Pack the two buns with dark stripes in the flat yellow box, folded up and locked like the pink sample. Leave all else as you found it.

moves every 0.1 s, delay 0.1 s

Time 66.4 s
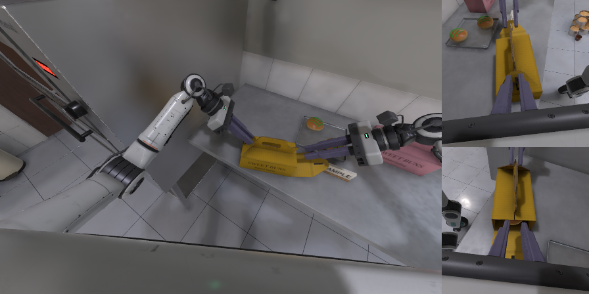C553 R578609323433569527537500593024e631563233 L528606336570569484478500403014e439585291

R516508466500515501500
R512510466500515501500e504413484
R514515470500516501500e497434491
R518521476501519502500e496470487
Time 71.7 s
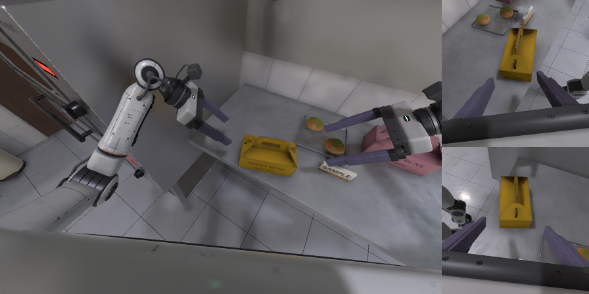C553 R582591319437574524536500593128e635552229 L507592335568573503505500400094e422588286

L500500500
R500500500 L500500500
hold
hold
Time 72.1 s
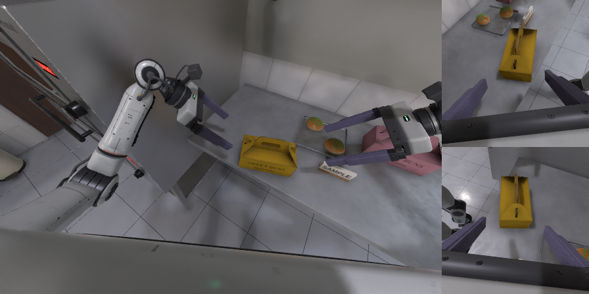C553 R582591319437574524536500593128e635552230 L507592335568573503505500400128e422588286

hold
hold
hold
hold
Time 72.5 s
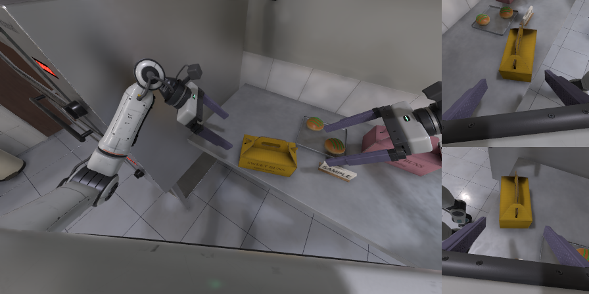C553 R582591319437574524536500593128e635552230 L507592335568573503505500400128e422588286

hold
hold
hold
hold
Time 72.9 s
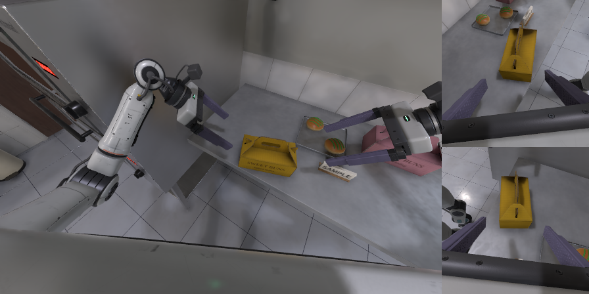C553 R582591319437574524536500593128e635552230 L507592335568573503505500400128e422588286

done
